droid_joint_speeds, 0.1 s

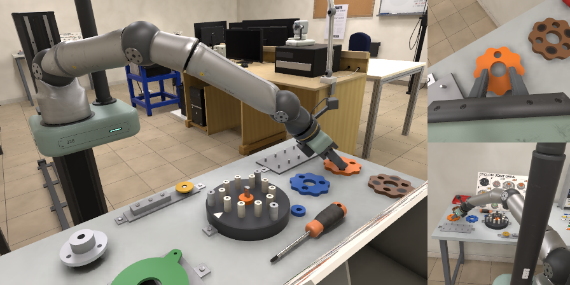R joints -22 75 29 52 -6 19 -35, 686 522 20, 33 60 -73, 88 -48 0, 35. Torso joints 571. Base. Camera 1055 -118 389, -76 51 -40, 58 81 -6

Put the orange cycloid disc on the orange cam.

[0.23, 0.37, 0.76, -0.52, -0.16, 0.94, -1.25, 1.00, 0.000, 0.000, 0.000, 0.00]
